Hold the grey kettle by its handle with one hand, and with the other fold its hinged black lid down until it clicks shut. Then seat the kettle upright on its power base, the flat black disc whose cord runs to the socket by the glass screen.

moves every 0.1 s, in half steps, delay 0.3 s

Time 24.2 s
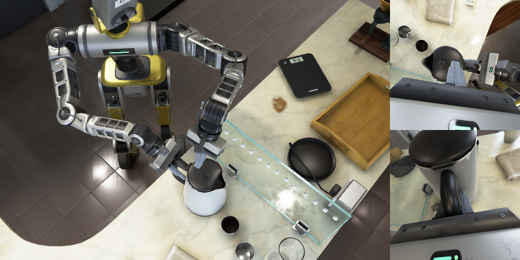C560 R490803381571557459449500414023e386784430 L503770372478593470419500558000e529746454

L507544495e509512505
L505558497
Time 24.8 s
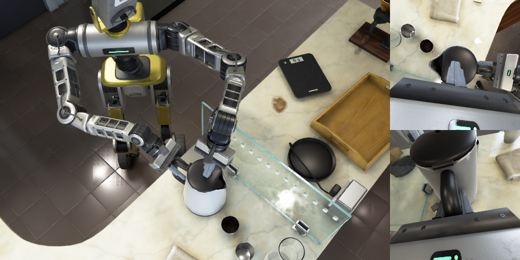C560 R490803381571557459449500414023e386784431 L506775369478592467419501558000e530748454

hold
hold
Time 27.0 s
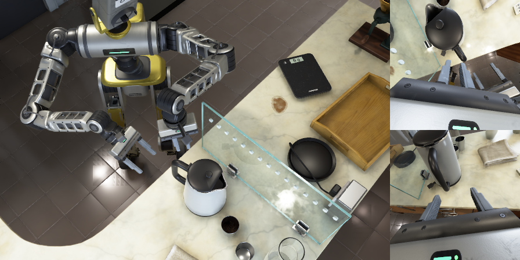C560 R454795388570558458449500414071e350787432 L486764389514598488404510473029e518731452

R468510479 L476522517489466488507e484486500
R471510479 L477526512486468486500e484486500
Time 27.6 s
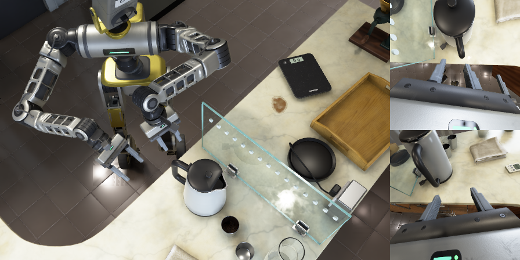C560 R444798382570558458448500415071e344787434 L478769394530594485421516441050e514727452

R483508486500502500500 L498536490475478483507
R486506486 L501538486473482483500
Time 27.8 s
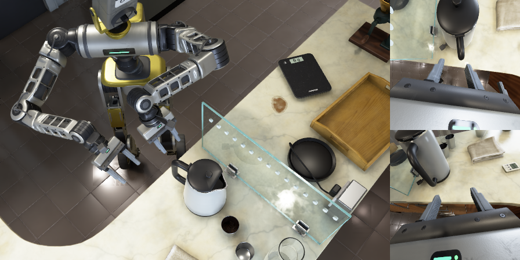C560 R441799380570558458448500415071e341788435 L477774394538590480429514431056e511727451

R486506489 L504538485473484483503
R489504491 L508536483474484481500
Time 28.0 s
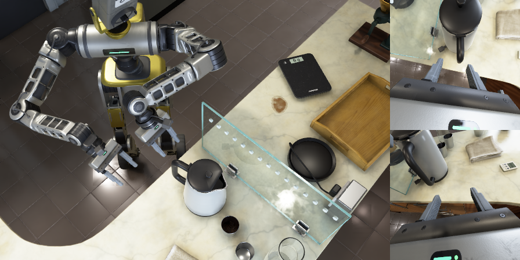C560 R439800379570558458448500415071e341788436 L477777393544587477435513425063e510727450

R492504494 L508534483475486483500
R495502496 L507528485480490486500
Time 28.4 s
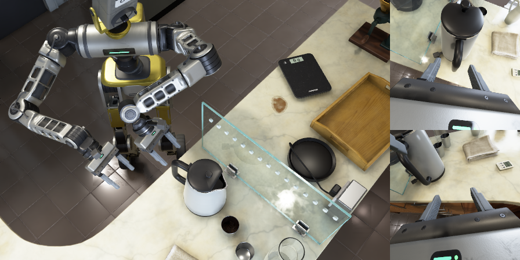C560 R437801376570558457447500415071e339788436 L478786389560573466447504416066e504729446

L501504498497500497500
L500500500
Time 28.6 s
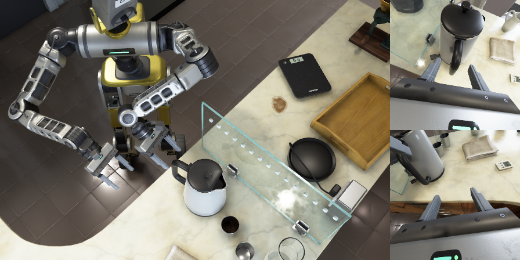C560 R436801376569558457447500415071e339788437 L479788388563568463449501414066e503730445

hold
L501502498500500500495
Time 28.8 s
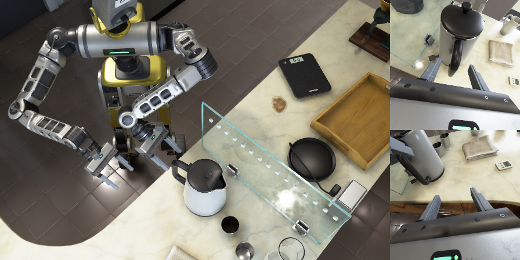C560 R436801376569558457447500415071e339788437 L479788388564567463449501414066e502730445

L511514493500498497500
L524528486498498496500
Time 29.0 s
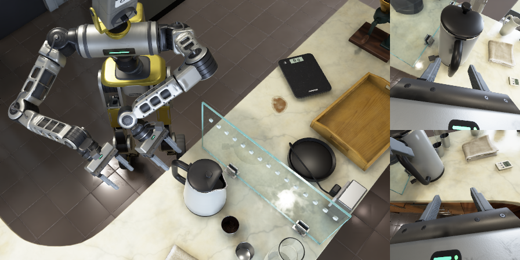C560 R436801376569558457447500415071e339788437 L479788388564567462449501414066e502730445

L535544479497500495500
R501500498 L541552474495500493500
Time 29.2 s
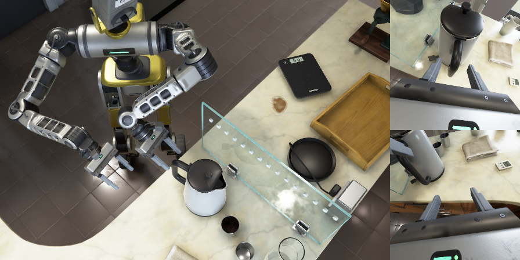C560 R436801376569558457447500415071e339788437 L480789387565566463450501414061e502731444

L537548476497498495500
L531538481497498495500
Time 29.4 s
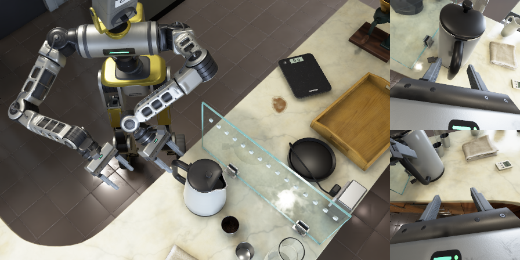C560 R436801376569558457447500415071e339788437 L483794385566565462450501414061e503733444

L523528488498500496500
L515520491498500496500
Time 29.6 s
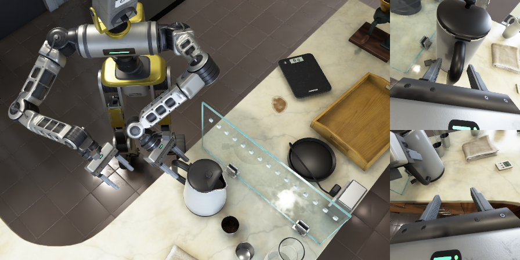C560 R436801376569558457447500415071e339788436 L488799383568563462450501413061e504736442

L509512495
hold
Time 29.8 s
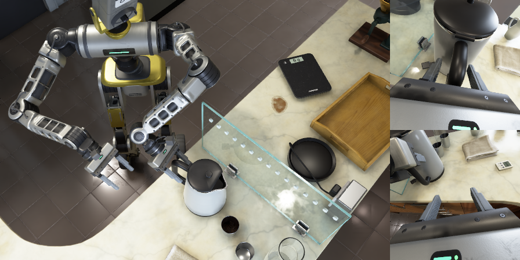C560 R436801376569558457447500415071e339788436 L490802381569561461450501413061e505738442

hold
L499498502500500500472
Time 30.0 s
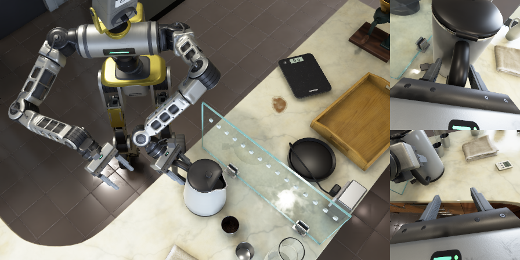C560 R436801376569558457447500415071e339788436 L491804381570560461451501413061e505739441

hold
hold
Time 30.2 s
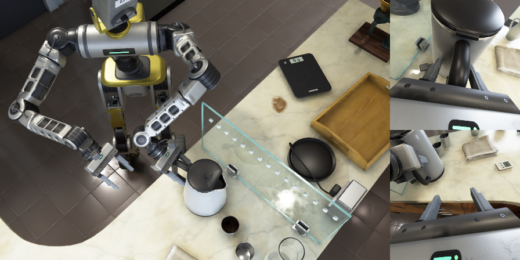C560 R436801376569558457447500415071e339788436 L491804380570560461451501413061e504739441

hold
L504500498500500500467
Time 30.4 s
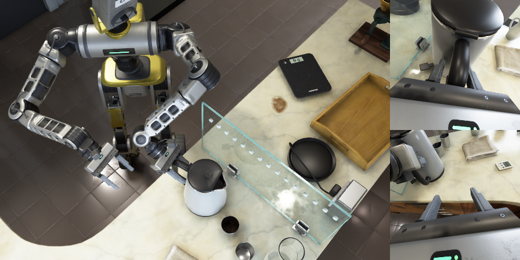C560 R436801376570558457447500415071e339788436 L491804381570560461451501413033e504739441

hold
L504500498
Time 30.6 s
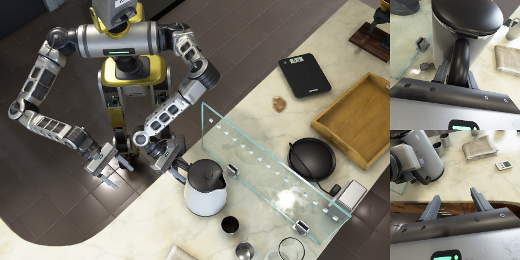C560 R436801376570558457447500415071e339788436 L491804381570560461451501413033e504739441

R500500500
L504498498
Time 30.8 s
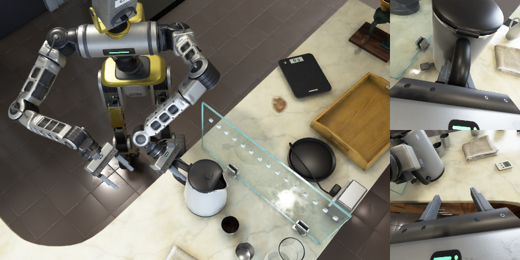C560 R436801376570558457447500415071e339788436 L491804381570560461450501413023e504739441

L504484498e501486506
L504466498e498476509
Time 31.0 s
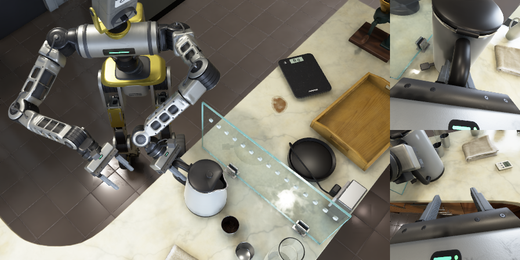C560 R436801376570558457447500415071e339788436 L491804381570560461450501413023e504739441

L501452498
L497444500
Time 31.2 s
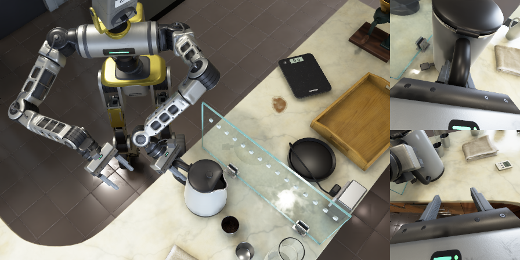C560 R436801376570558457447500415071e339788436 L491804381570560461450501413023e504739441

L497458500
L496472502
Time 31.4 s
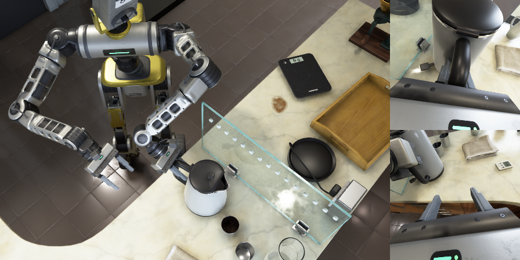C560 R437801376569558457447500415071e339788436 L491800380567564463451502413023e506736443

hold
L497486500493500492500
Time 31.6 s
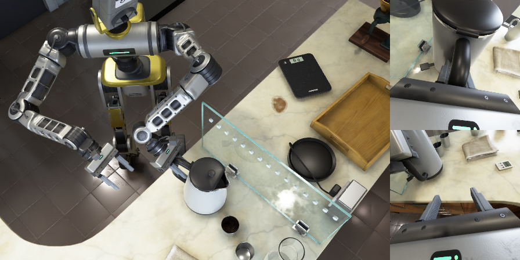C560 R436801376569558457447500415071e339788436 L491796380568563462451501413023e506735444

hold
L499490502495500491500
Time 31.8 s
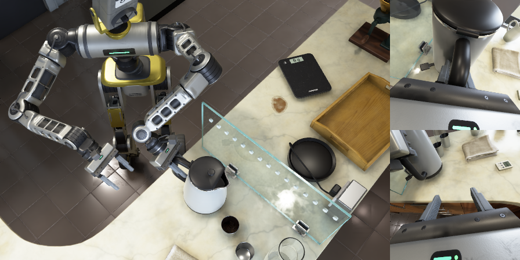C560 R437801376569558457447500415071e339788436 L491796380568563462451501413023e506734444

L497490503495500491500
L497490503495500491500
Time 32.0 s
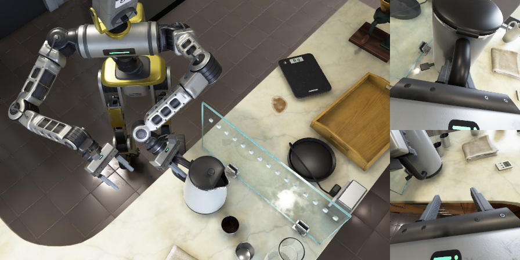C560 R436801376569558457447500415071e339788436 L491795380568562462451501413023e506734444

hold
hold
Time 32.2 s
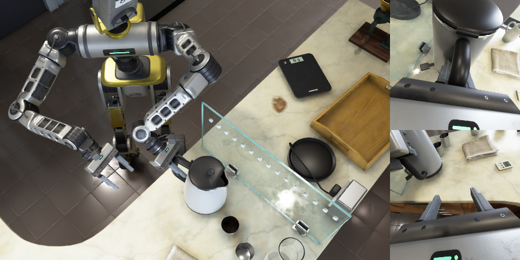C560 R436801376569558457447500415071e339788436 L491795380569562462451501413023e505734444

L499490502495500491500
L498478499
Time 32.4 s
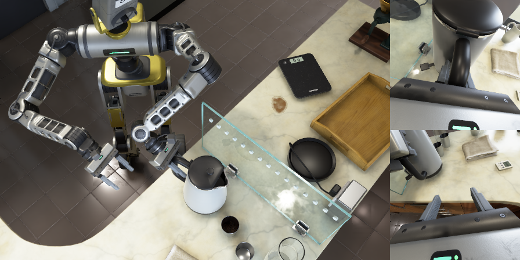C560 R436801376569558457447500415071e339788436 L491795380569561461450501413023e505734444

L499460494
L499432489495502493500
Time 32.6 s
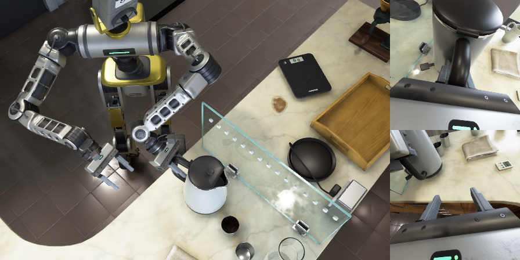C560 R437801376569558457447500415071e339788436 L491796380569561461450501413023e505734444

L498408483
L499390479493504492500
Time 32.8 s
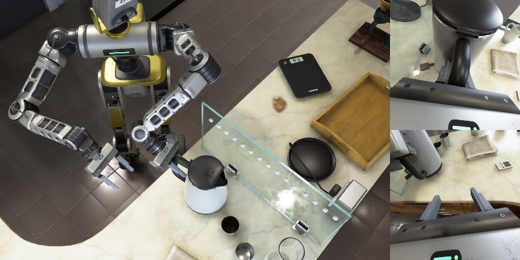C560 R436801376569558457447500415071e339788436 L491793380569561461450501413023e505733444

L502382478
L505380481493504492500
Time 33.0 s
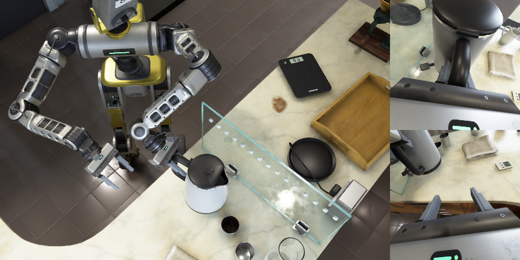C560 R437801376569558457447500415071e339788436 L491785378569561461450502414023e505730446

L507378485
L512378489493504492500
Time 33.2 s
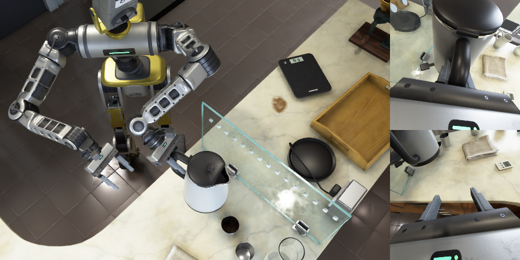C560 R436801376569558457447500415071e339788436 L491776376569561460449502414023e504728447

L515378491
L519378495
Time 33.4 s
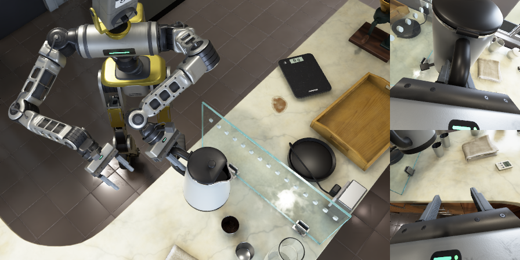C560 R436801376569558457447500415071e339788436 L492762373568561459448502415023e503723449

L524380499492502494500e487468523
L532382505e487468523
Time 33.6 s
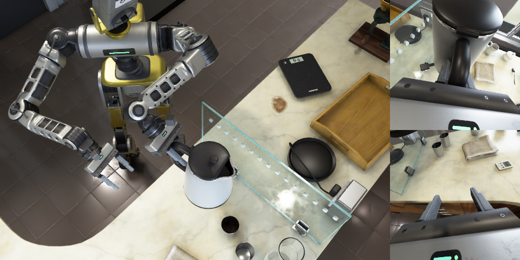C560 R436801376569558457447500415071e339788436 L494750372568561459447502415023e502720451

L538384510e487470523
L546388517e489470520
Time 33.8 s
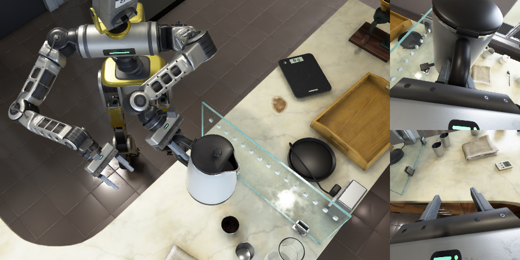C560 R436801376569558457447500415071e339788436 L497739372567561458446502416023e501717453

L551392523e495472522
L560400531e504474524
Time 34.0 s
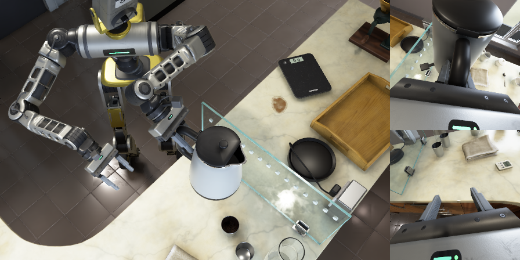C560 R436801376569558457447500415071e339788436 L500730372567561458446501416023e500716455

L569408538e513478526
L577422545493498492500e524480530
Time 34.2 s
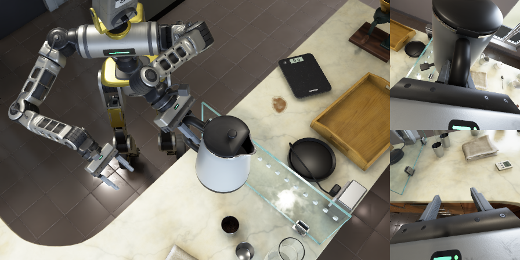C560 R436801376569558457447500415071e339788436 L506717375567561458446501416023e499712458

L583436550e536482535
L589452552495498493500e551486539
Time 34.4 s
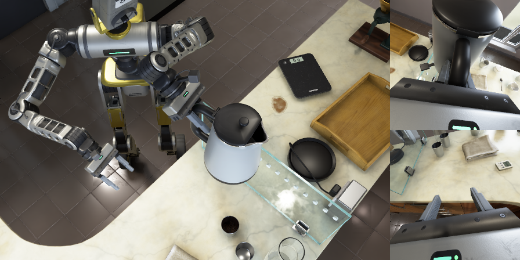C560 R436801376569558457447500415071e339788436 L512711377567561458446501416023e499711459

L595468554495498493500e563492546
L595486554493498492500e571500550
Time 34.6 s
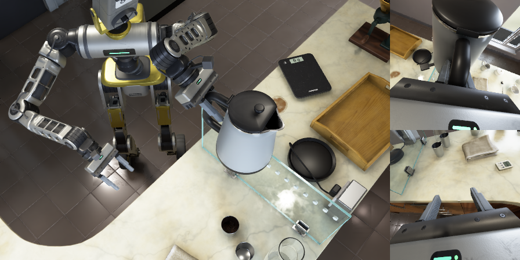C560 R436801376569558457447500415071e339788436 L520704382568561458447501416023e502709462

L595504548495498493500e575510550
L591522543495498493500
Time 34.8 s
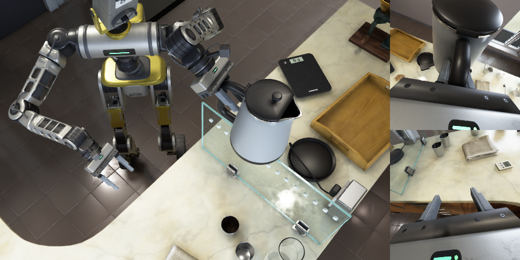C560 R437801376569558457447500415071e339788436 L530701387568561459447501415023e507709466

L586538536495498493500
L580552531
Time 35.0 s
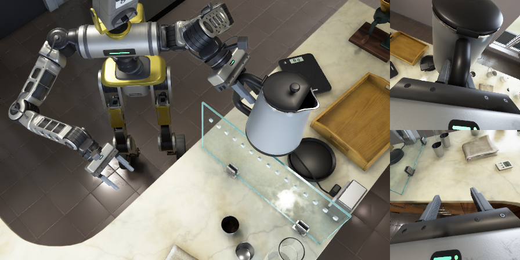C560 R437801376569558457447500415071e339788436 L541701393568560459448501415023e514709472

L573562528e571558530
L564570526e567562531
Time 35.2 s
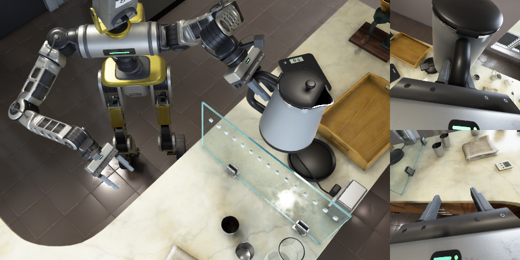C560 R437801376569558457447500415071e339788436 L551706397569560459448501414023e523711477

L555578527e562566532
L547580531e557574531
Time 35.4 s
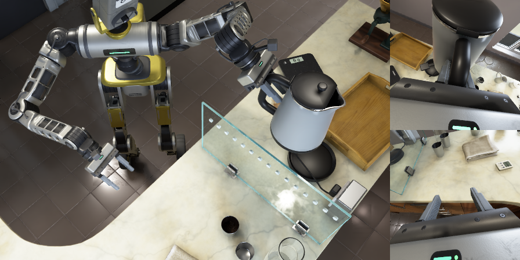C560 R437801376569558457447500415071e339788436 L560713400569560459448501414023e531716482

L541584536497498495500
L534584541
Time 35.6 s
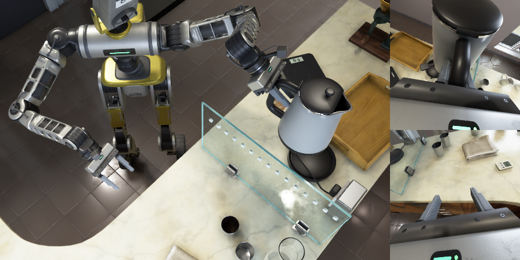C560 R437801376569558457447500415071e339788436 L569724403569560459448501414023e541727487

L525584546
L516580557496498492500
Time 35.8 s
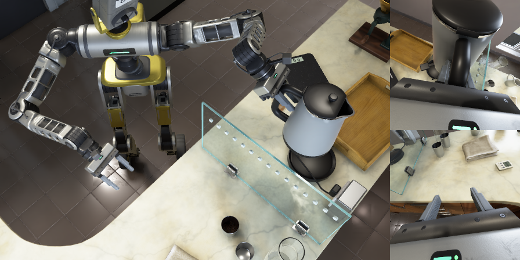C560 R437801376569558457447500415071e339788437 L573735406569560459449501414023e547736491

L508576566
L502572574497496495500
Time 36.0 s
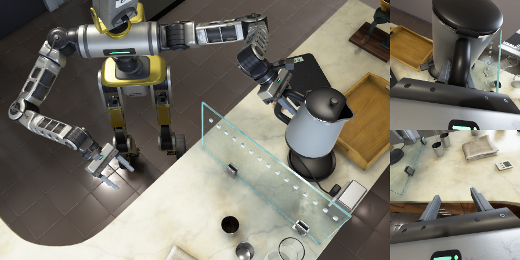C560 R437801376569558457447500415071e339788437 L576743409569560460449500414023e549740494

L494566577497496495500
L487562582
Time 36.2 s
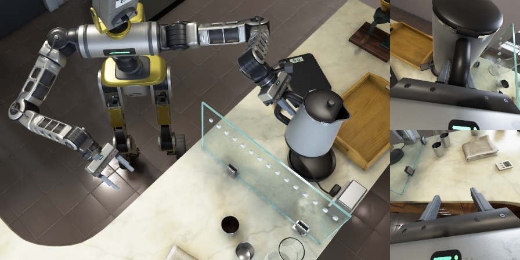C560 R437801376569558457447500415071e339788436 L578753415569560460450501414023e553749499

L483558587496496492500e487586567
L483554591e476582571
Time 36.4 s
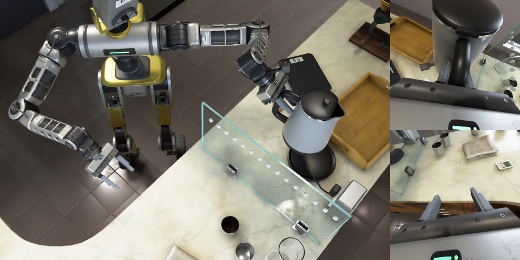C560 R437801376569558457447500415071e339788436 L578761423569560461451500413023e555759505

L478552593497496495500e468576574
L476552586497496495500e462558582
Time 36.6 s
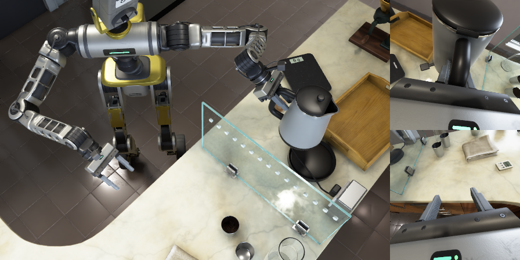C560 R437801376569558457447500415071e339788436 L576771434570560462452500412023e554774515

L477556576e457540588
L487552551e460530571
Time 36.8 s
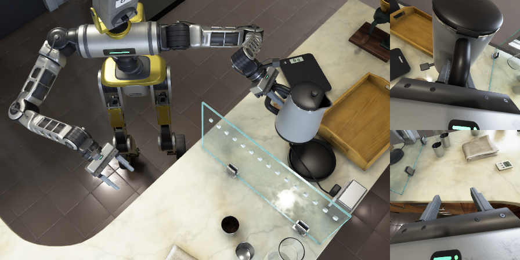C560 R437801376569558457447500415071e339788436 L574778444570560463453500412023e550783524

L498546519e473518540
L504526498496498492500e487504513
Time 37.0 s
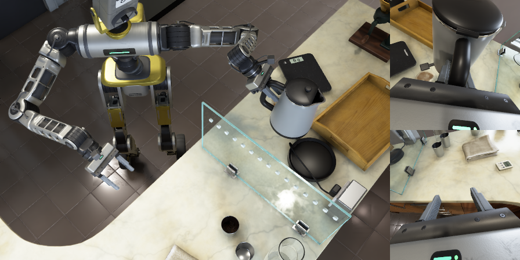C560 R437801376569558457447500415071e339788436 L572783450571561464454500411023e548786528

L501506496e495500503
hold
